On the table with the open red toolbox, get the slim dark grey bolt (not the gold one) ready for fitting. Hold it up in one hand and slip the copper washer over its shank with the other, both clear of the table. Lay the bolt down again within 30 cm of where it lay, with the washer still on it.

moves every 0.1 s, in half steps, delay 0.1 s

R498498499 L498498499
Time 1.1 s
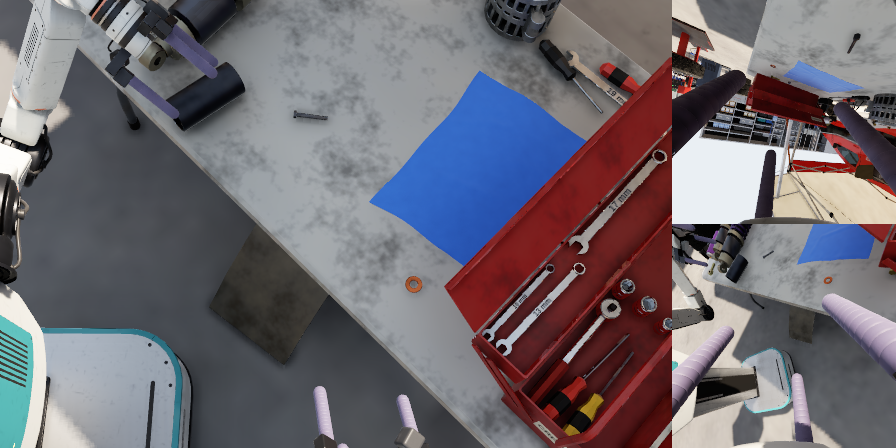C570 R512764278490562578595483526116e446728162 L453774408575548455523544587116e361822399

R500508504497500496500 L500500500504502500500
R503524512493502490500 L502504501513506501500
R509542524488504483500 L503510504519510502500
R514556535482506476500 L506514507526514501500
R520562547480508473500 L508516511530516503500
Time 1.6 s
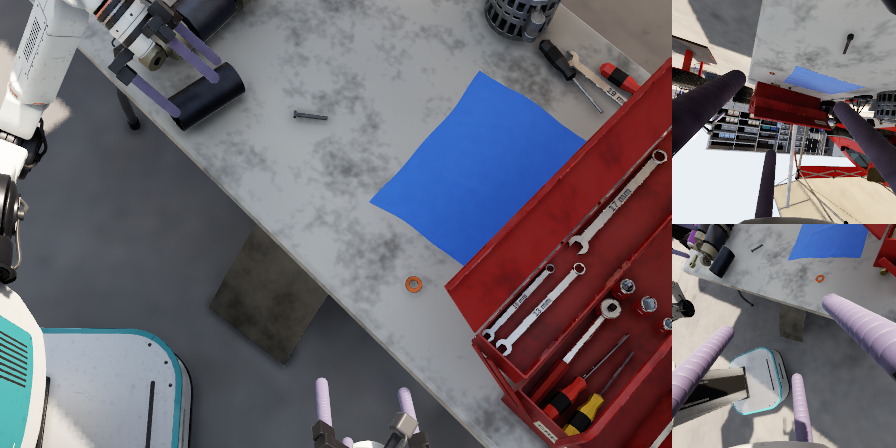C570 R514771282497568573594476526116e447727164 L454776409572554457528534590116e359820402

R524562553480508473500 L510516511531518504500
R528562559482508472500 L510516511530520503500
R531560565484510473478 L512516512529520505500
R532554568486510474500 L514516513529518505500
R535550571488510474460e533466590 L514516513529520505500
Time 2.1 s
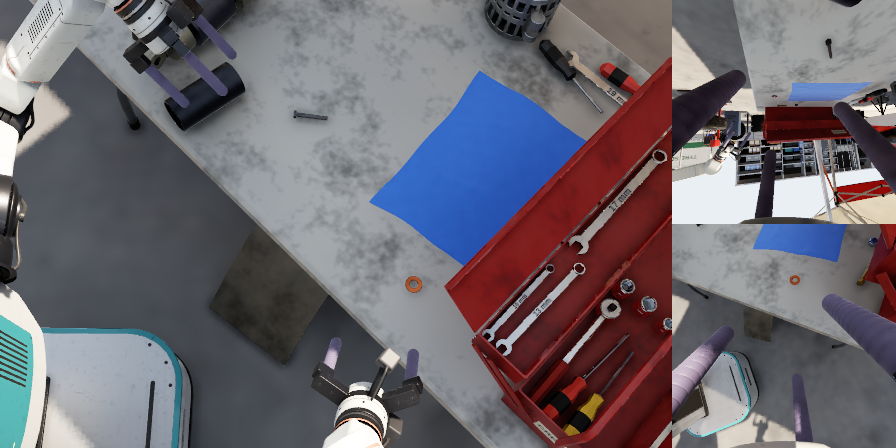C570 R521787297518577561588460525116e455721178 L457781412563567461543512590116e355809411

R535548571490510478466e531468600 L516516512527522504500
R536544574492508479465 L518516513527522504484
R538542575494510480500 L518518513526522506500
R538540575496510480486 L518518513525522507469
R538538575497512483500 L518518513525522507500
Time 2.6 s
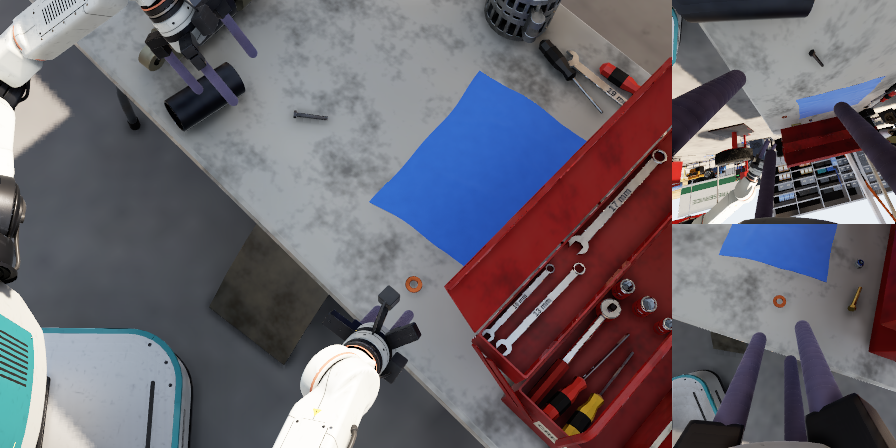C570 R532802320539576551580444522038e463714205 L463787417550580469563491577111e355797420

R537538577500512487500 L521520512523524506469
R533534571501512487500 L521522512523524506500
R529532560502512490500 L524524511523524508484
R523524546503510493500 L523522508523526508500
R515516534503506495500 L524524509522526510491
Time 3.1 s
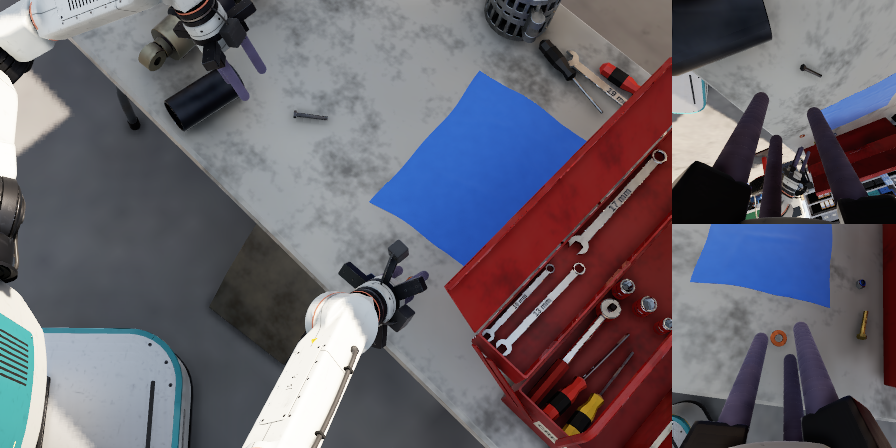C570 R541813339552572546576437515037e466720231 L470794421537590477580482557054e359784428

R510508520502504496500 L521522507518522508500
R506504511502504496500 L515516505513516506500
L508510502507510503500
R498500499
hold
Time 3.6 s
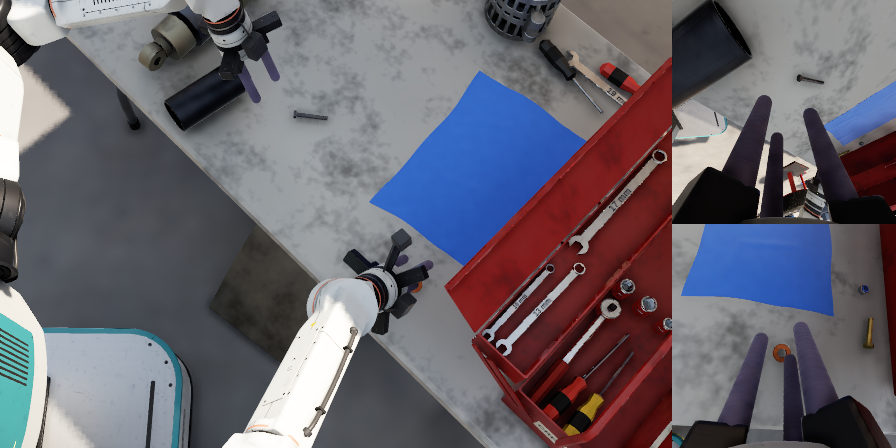C570 R544815344555570545575434511037e467724238 L475799422528595483589481540046e365775433

R498498499
hold
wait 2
R495496496 L497494496
hold
hold
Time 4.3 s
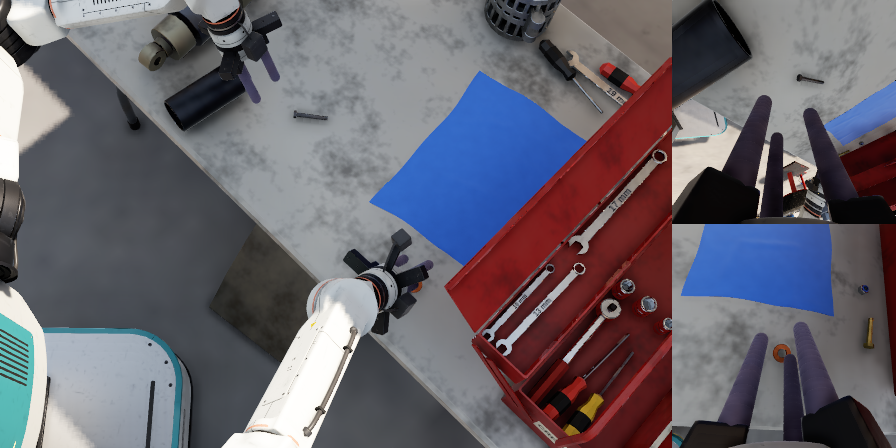C570 R544815344555570545575434511037e467724238 L475799422528595483589481541046e365775433

hold
R503512508 L503504499505506503488
R508528517 L510514502509514504500
R505532513 L518522504512520508500
R501524503 L524526505515522511500
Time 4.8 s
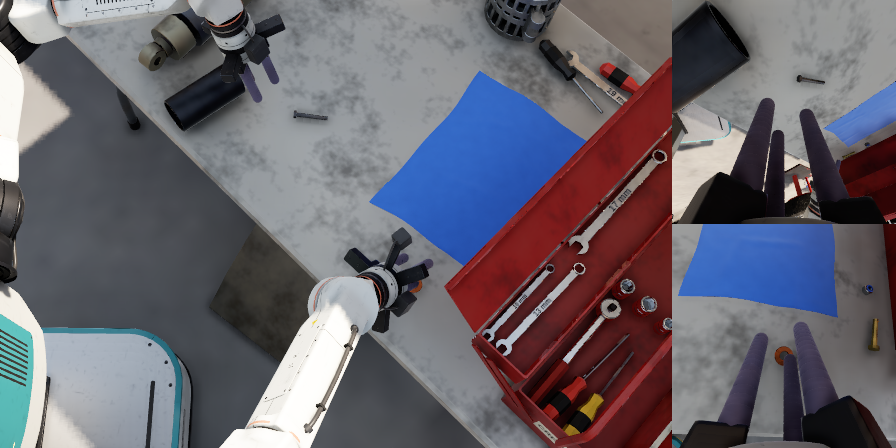C570 R544818346555570545575435512037e467727240 L476801422525596485592481535034e367772433

R497516496 L526530501515524511500
R497510496 L524532500515526511500
R493504501502500501500 L524536500514526513500
R487502505504502502500 L525536498512524512500
R473500510505506504500 L522532495510522511500
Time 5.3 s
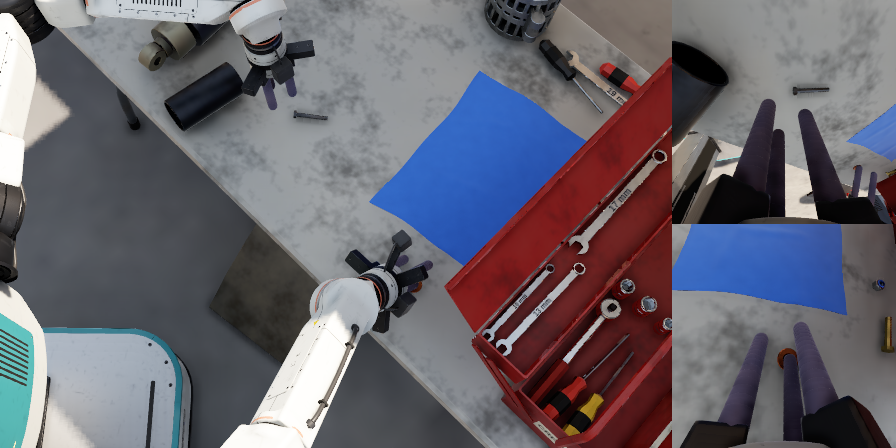C570 R545823346555570546575435511037e468730241 L483810423511599494599490510034e379759436

R452500517507510508500 L520528496509520509500
R431500525512514512500 L514522498506514505500
R414500533516516518500 L508516497503510504500
R407500534517518521500 L504506495501506503500
R408502532513518524500 L502502496502504501500
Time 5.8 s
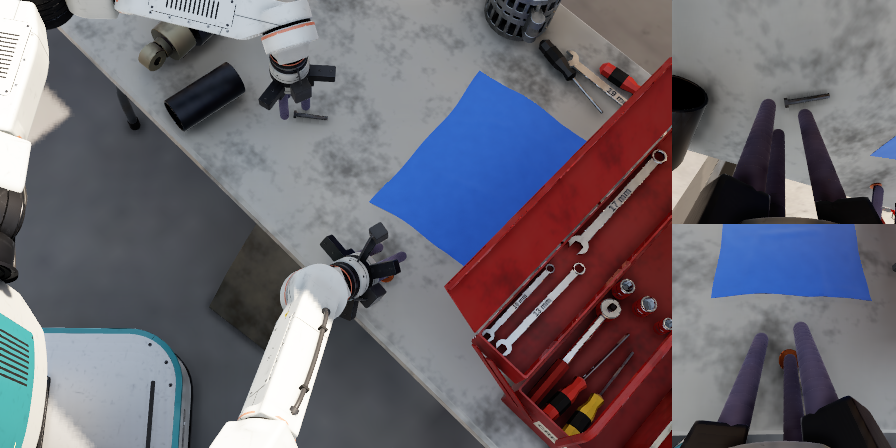C570 R531823352554571546580441497037e468729241 L489818423502600500600498494034e390749436

R405502529511518525500
R406502527511518525500 L498498499500500500500
R414502524508514521500
R434502518505512518500
R453502511503510512500 L499496497
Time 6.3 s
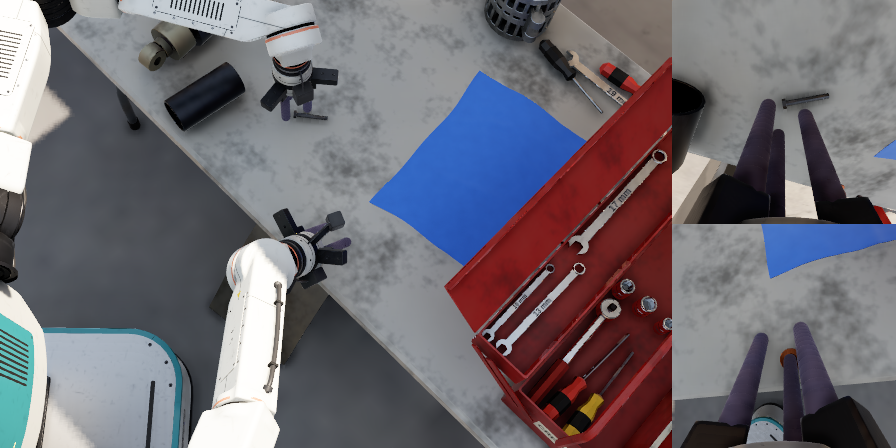C570 R506823359545577545589460478037e467728244 L489819423501600500600499492034e391748436

R467502509502506510500
R479502503
R488502503501500503500 L498498499
hold
R495502502501500503500
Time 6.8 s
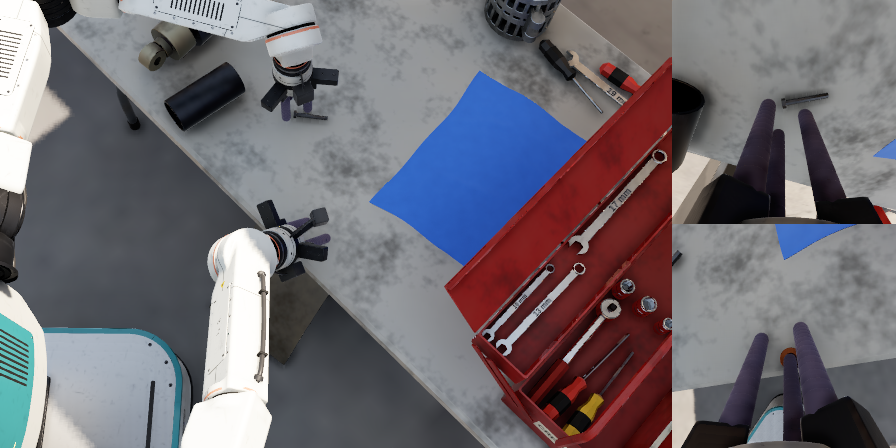C570 R499823361543579543590466472036e466728246 L489819422501600500600499492034e391748436

hold
hold
R491502491501500503500 L501516503500504500500
R485502484498502504500 L505534504500506500500
R490502484497504505500 L504534502
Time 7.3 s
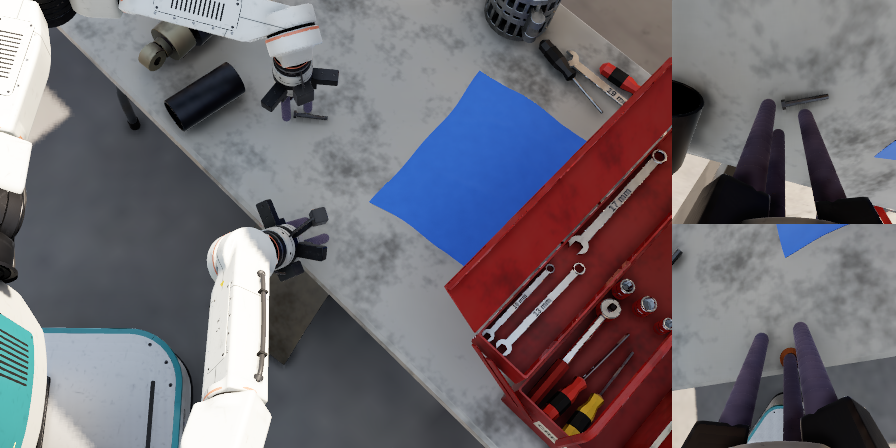C570 R498823361542580543591468473036e467728245 L489821423501600500600499491034e392748436

R492500488497504505500 L500522500
R500490491497504505500 L498516499
R499482493497502505500 L498510499501500498466
R488484483497502505500
R474496470496504503500
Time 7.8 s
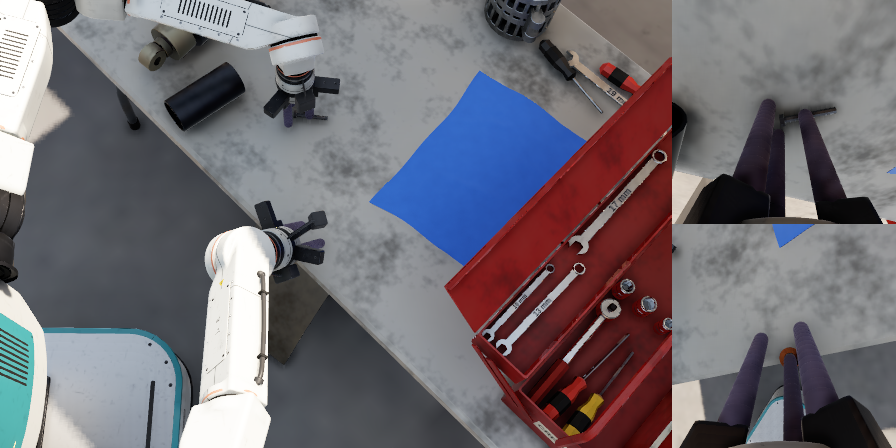C570 R496822359539583540591472470037e466726244 L490828424501600500599499489034e393747436

R475516473497502501500
R484532482499502502500e504510502 L499500497
R494532493e502514510
R503520504499500502500
R505512504
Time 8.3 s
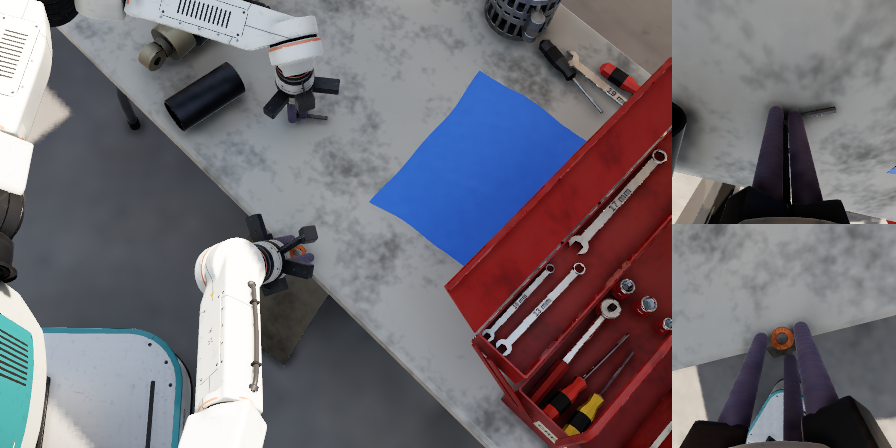C570 R492827353538585538591473469037e467725243 L490828423501600501599499489010e393747436

R502508501
hold
hold
hold
R500498500501500498489
hold
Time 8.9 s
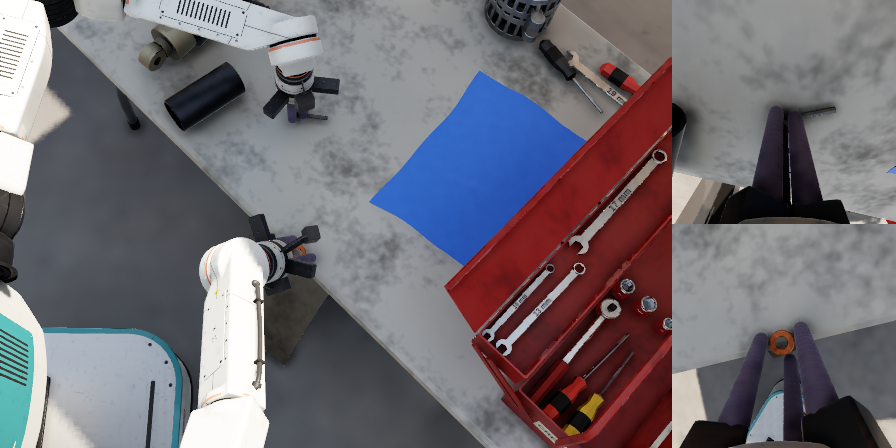C570 R492829354537585537591474469037e467727244 L490828423501600500599499489009e393747436

R498498499500500500500
hold
hold
hold
R493498492
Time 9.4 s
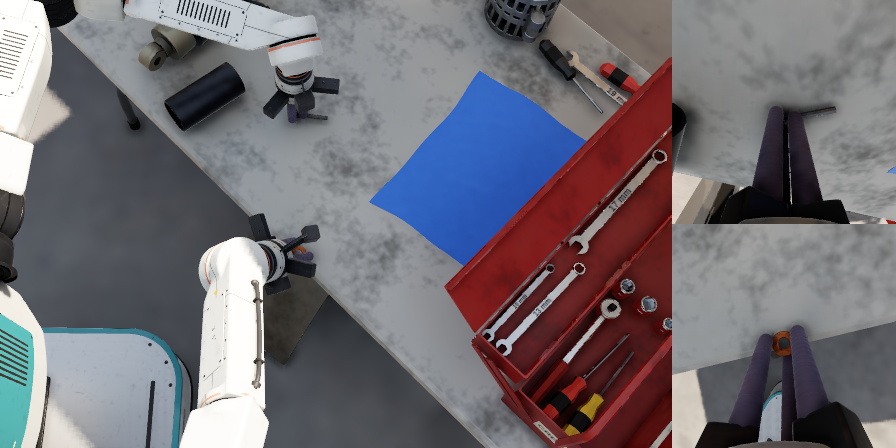C570 R493829355537585538591473469027e467727244 L490828423501600500599499489009e393747436

R488498488
R487498490501500498500
R493498492504500495500
R497498496511500490500e500496496
R499500497517500483500
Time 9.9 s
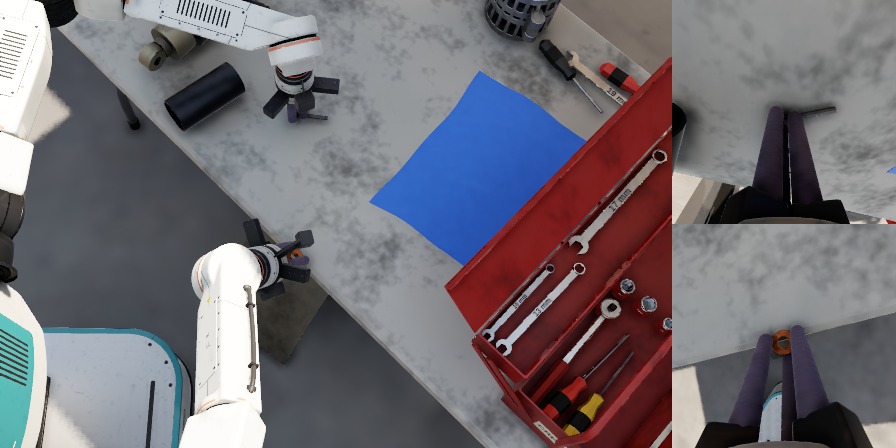C570 R491829353539584539591472469026e467726242 L490828423501600500599499489009e393747436

R498500499520500481500
R498498499521500479500
R500498500521500479500
R499496502521500479500
R500494500521500479500
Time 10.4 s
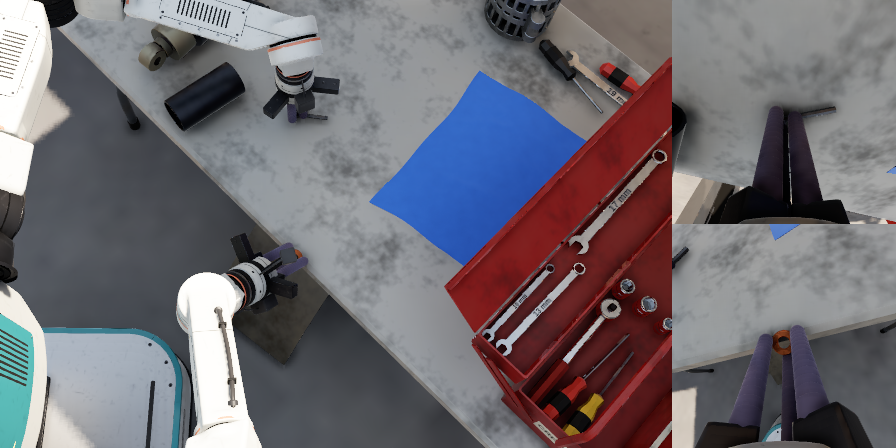C570 R491829353554565554584462462026e469731238 L490828423501600500599499489009e393747436

R500496500516500485500
R498496499508500493500e502512501
hold
R497498501
hold
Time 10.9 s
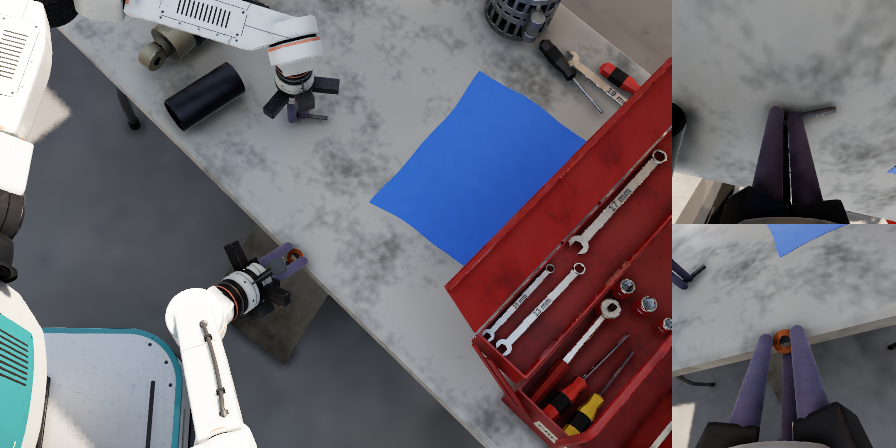C570 R491828353559555560581458458026e470736236 L490828423501600500599499489009e393747436

hold
R499498497
R499500497500500500505
hold
hold
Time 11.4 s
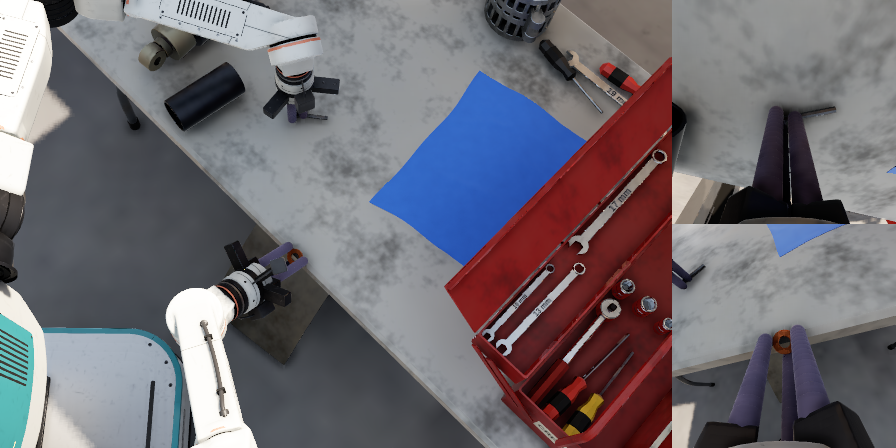C570 R491828353559555559581458458031e470737236 L490828423501600500599499489009e393747436

hold
R500498500
R502498501
R503500504
R505502504
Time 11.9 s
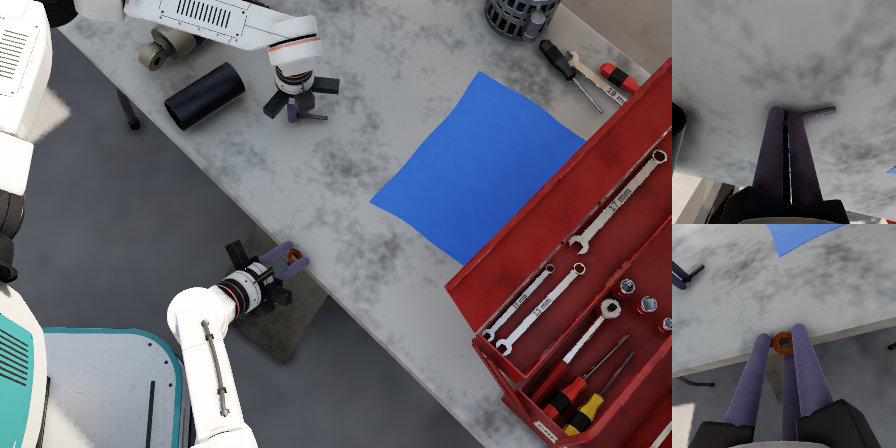C570 R492828353559555559581458458031e470737237 L490828423501600500599499489009e393747436

R505502504
hold
hold
hold
R499498497501500498492
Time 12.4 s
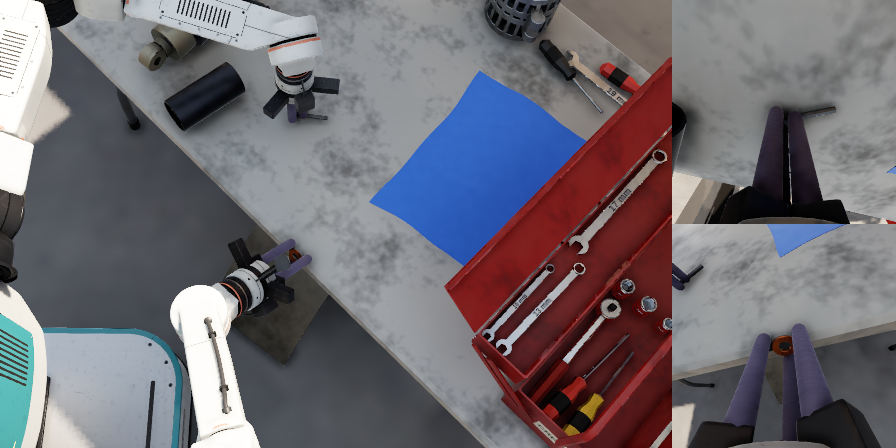C570 R492829354559555559581458459031e470738237 L490828423501600500599499489009e393747436

hold
hold
hold
R498498499500500500493
R498498499500500500504
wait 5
R495486496 L498492499
R491472491501500503500 L499482497500502500500
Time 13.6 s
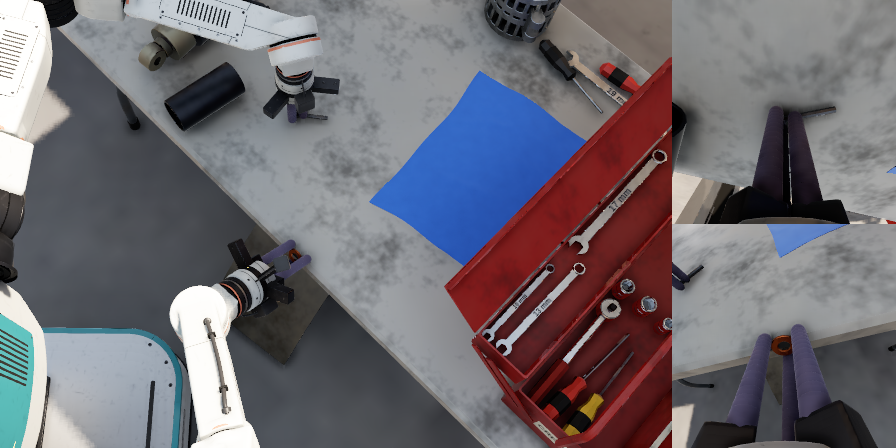C570 R492829354559554560581458458029e470738237 L490828423501600500599499489009e393747436

R488452492502504510500 L505476494499506493500
R488432497504508515500 L514478489498512486500
R493416501505510522500 L518476484497518479500
R497406505507512528500 L524474478495522473500
R503408508510512531500 L523472473496522471500
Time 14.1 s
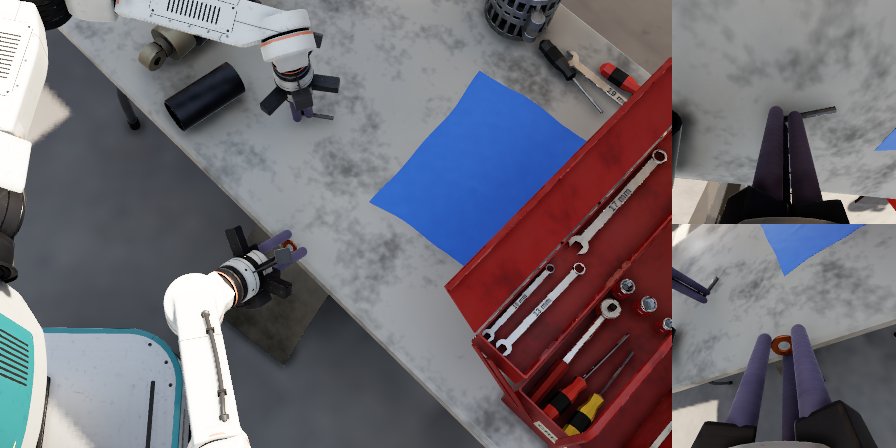C570 R490812354555560558583471452029e469728232 L494822421513599498597487479009e389750436

R510416511510512531500 L520470472497524472500
R518426513510510531500 L517468468497526474500
R521434516512510532500 L516468466497526474500
R526444516512510532500 L515468463499526473500
R527452517510508531500 L513468462499526473500
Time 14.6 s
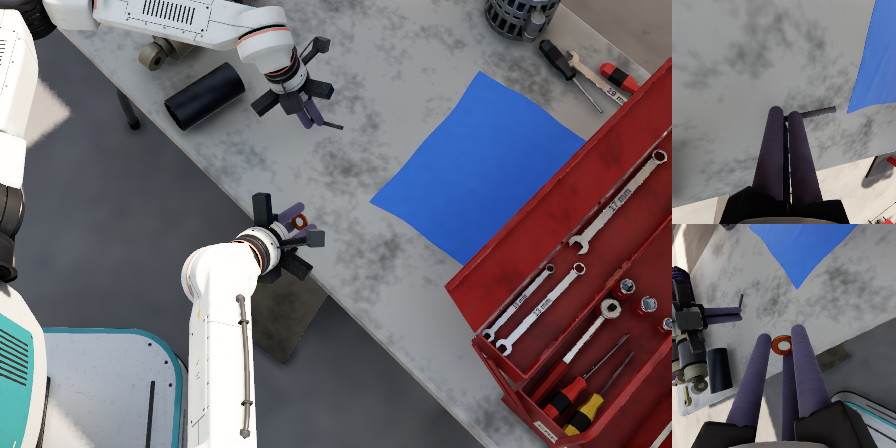C570 R495791358542569559581501441029e467720226 L500814413536593489583463457009e381758437

R530458521512506530500 L511468461498526475500
R529464522512504530500 L510466460498526475500
R529470522512504532500 L508464460500526476500
R529474522512502532500 L506464459500526476500
R527478523512500532500 L506464459498526475500e484514497
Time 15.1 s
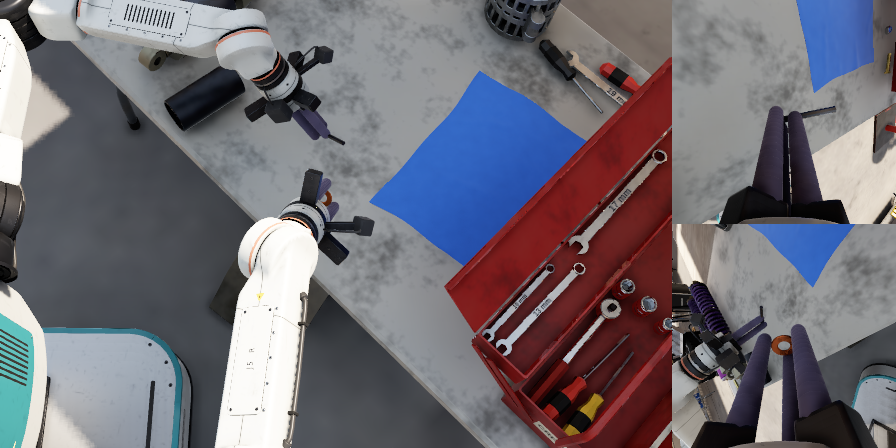C570 R504781364523573564573531439029e469726226 L503806402553582478558446439009e374765436

R522482524512500532500 L505464460498528475500e486504498
R515486525511498534500 L504462462498528475500e487500499
R511488525509496533500 L505460465498526475500
R503490521509494528500 L505466469499522478500
R497492516509494524500 L505470476498518481500
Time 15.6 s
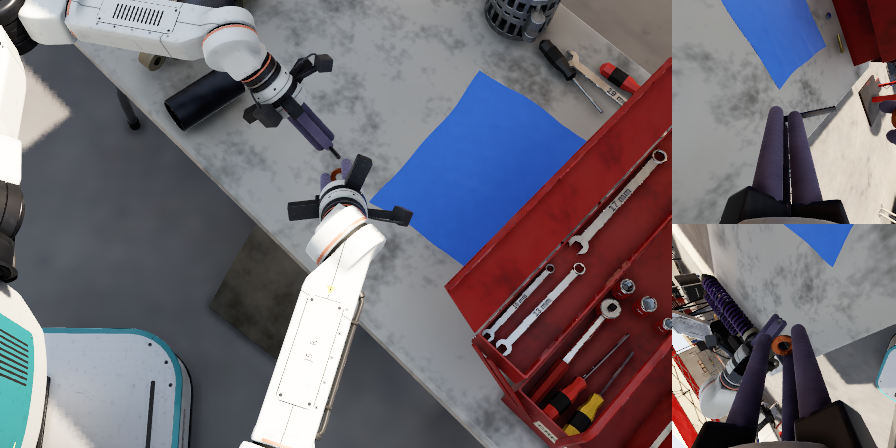C570 R509777372498570571560558444029e471738235 L505796392563568463528436428009e370767435

R496494509505496518500 L501476483498514486500
R493496506503496512500 L499482488498510490500
hold
R496498500 L499496497499502497500
R498498499500500500500 L499496497
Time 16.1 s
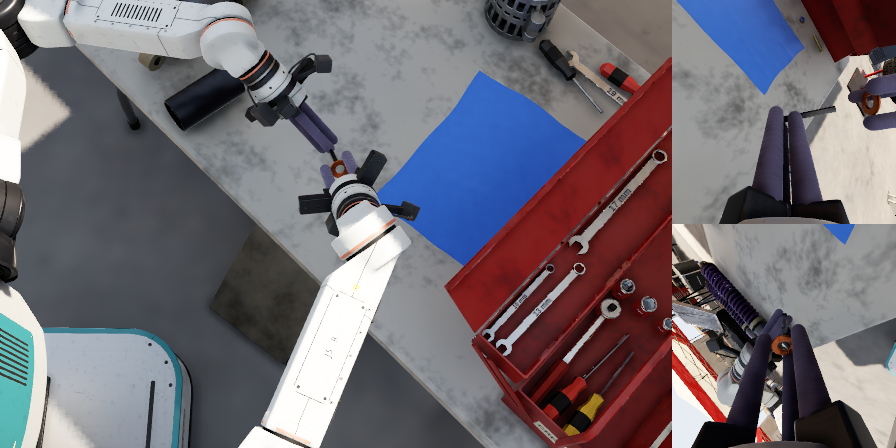C570 R508776374487567573554567449029e470743241 L506792389565562456514433427009e369770434

hold
hold
hold
R497510507501498503500
R494522517500496504500
R494524523
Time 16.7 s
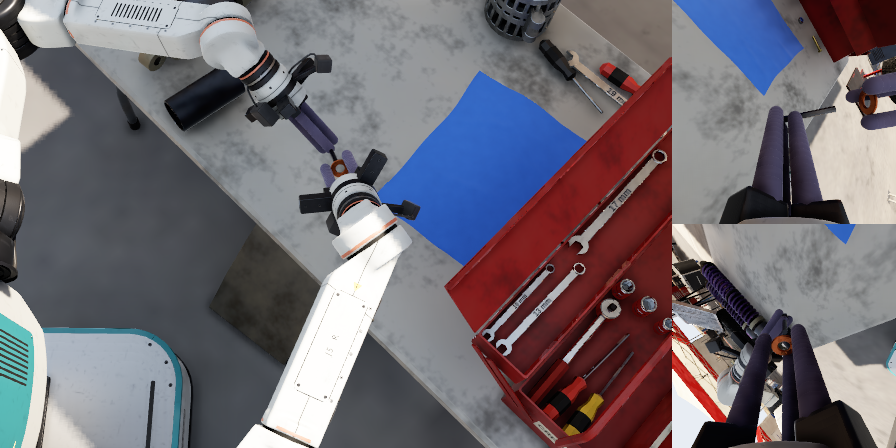C570 R508777375485567573553567449029e470744242 L506792389565561455514433427009e369770434

R494518522
R493512515
R494508508
R497504505
R498502504
